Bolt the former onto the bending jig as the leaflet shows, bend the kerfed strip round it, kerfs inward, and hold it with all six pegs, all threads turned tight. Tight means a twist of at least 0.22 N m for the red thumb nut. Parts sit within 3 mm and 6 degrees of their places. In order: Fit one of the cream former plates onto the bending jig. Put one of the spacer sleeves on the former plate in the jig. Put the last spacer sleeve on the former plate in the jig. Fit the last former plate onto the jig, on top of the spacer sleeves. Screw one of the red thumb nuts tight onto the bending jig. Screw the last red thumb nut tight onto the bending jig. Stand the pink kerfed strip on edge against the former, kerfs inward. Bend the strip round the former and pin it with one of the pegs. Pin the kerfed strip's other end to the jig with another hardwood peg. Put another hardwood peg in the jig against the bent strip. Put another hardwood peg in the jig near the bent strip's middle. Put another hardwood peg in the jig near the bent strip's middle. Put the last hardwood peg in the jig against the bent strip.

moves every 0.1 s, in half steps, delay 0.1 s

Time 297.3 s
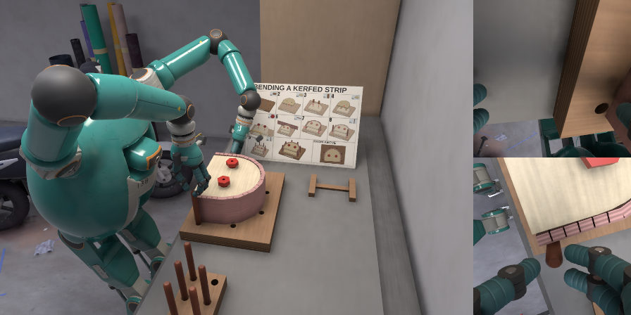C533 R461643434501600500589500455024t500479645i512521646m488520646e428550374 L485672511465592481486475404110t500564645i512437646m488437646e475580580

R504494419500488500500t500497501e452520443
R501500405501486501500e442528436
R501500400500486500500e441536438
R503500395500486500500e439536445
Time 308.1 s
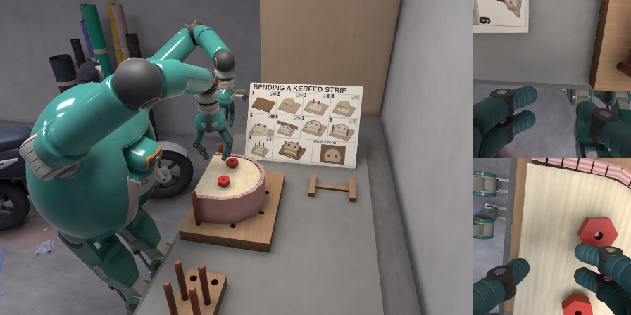C533 R475640469503600500600497499038t500472645i512527646m488527647e450556404 L482641528496600498477497403031t500527645i512480647m488479647e454574596

R497500390500496503500 L497480508t500493498i500508498m500509498
R497500390500496503500 L501494501501500499500t500498500i500501500m500501500
R497502390499496501500e451510414 Lt500492499i500504499m500504499
R497500390499496501500e444508421 Lt500499501i500497501m500497501
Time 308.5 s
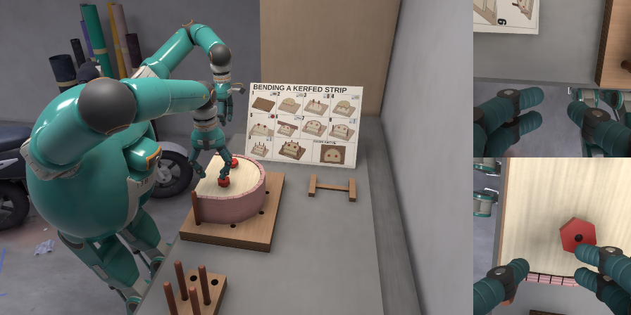C533 R475640444502600501600498502038t500472645i512527646m488527647e442558382 L481638530500600501476501403020t500521645i512485646m488484646e451574598

R496498391499496501500 Lt500498500i500499500m500501500
R496500388499496501500 Lt500501501i500497501m500498501
R497500390499496501500 L500500500
R497500390499496501500e435518443
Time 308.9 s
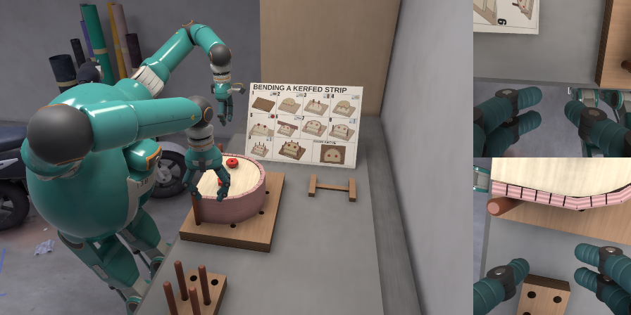C533 R474640420502600500600498505038t500472645i512527646m488527647e429561364 L481638530499600501476501403019t500520645i512483646m488483646e451574598

R497500390500496500500 Lm500499500
R496500391500496500500
R495502389499496501500
R499500391499496501500
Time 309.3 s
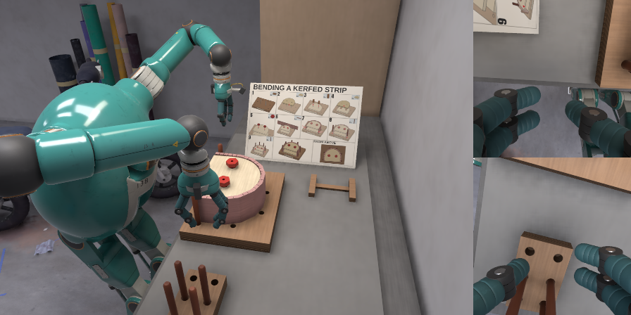C533 R474640395502600501600498509038t500472645i512527646m488527647e415567352 L481638530499600501476501403021t500520646i512482647m488482647e451574598

R499500400499496501500e455514479
R498500411499496501500
R499498432
R497500453
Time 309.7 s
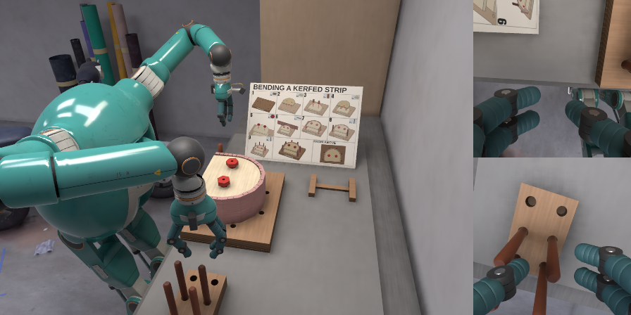C533 R474640374501600500599499511038t500472645i512527646m488527647e404571346 L481638530499600501476501403021t500520646i512482647m488482647e451574598

R499500476499498499500
hold
hold
hold
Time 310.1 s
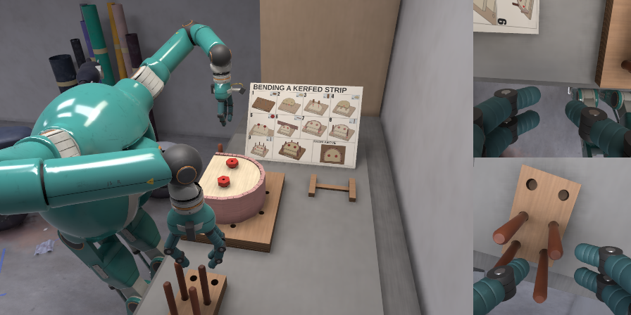C533 R474640369501600500599499512038t500472645i512527646m488527647e402572345 L481638530499600501476501403021t500520646i512482647m488482647e451574598

hold
hold
R503500503
hold
hold
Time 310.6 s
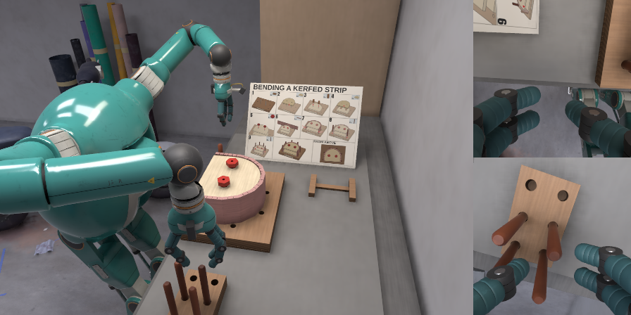C533 R474640370501600499599499512038t500472645i512527646m488527647e402572345 L481638530499600501476501403021t500520646i512482647m488482647e451574598

hold
R499520499t500504500i500495500m500495500
R499536499500502503500
R499538499t500504500i500495500m500495500
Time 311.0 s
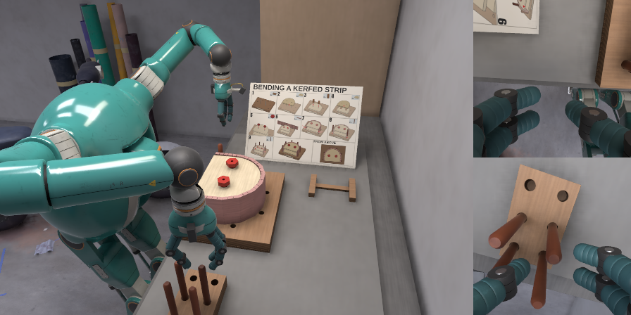C533 R474642370501600499599499512034t500474645i512525646m488524647e402573345 L481638530499600501476501403021t500520646i512482647m488482647e451574598

R501530499t500504500i500495500m500495500
R500518500t500504500i500495500m500495500
Rt500504500i500495500m500495500
Rt500504500i500495500m500495500
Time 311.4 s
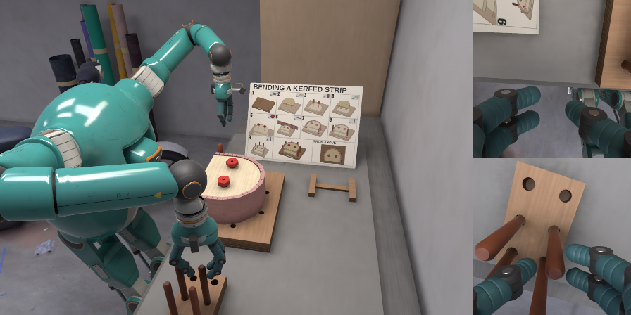C533 R474648369500600499599500512023t500479645i512519646m488518647e404574345 L481638530499600501476501403021t500520646i512482647m488482647e451574598

Rt500504500i500495500m500495500
Rt500504500i500495500m500495500
Rt500504500i500495500m500495500
Rt500504500i500496500m500496500
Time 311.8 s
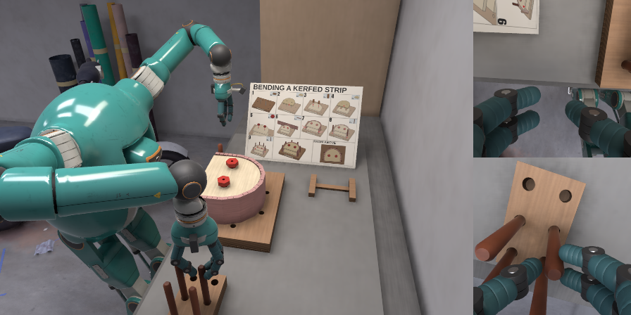C533 R474648369500600500599500512012t500484645i512513647m488513647e404574345 L481638530499600501476501403021t500520646i512482647m488482647e451574598

Rt500504500i500497500
Rt500501500i500499500
Rt500504498i500496498m500496498
Rt500507497i500493497m500493497
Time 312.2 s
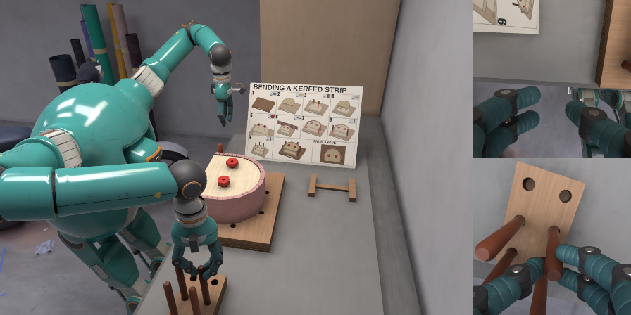C533 R474648369500600500599500512008t500486646i512511647m488511647e404574345 L481638530499600501476501403021t500520646i512482647m488482647e451574598

Rt500508496i500493497m500493497
R500496500t500509496i500493497m500493497
R500482500m500494498
R501462501t500508497
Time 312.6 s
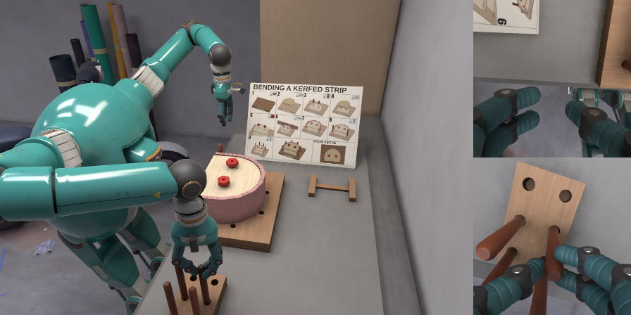C533 R474647369500600500599500512005t500487645i512510646m488509646e404574345 L481638530499600501476501403021t500520646i512482647m488482647e451574598

R503442509
R504428518500502500500e503474511
R510418540500504500500e515466519
R515414560500506500500e529464525
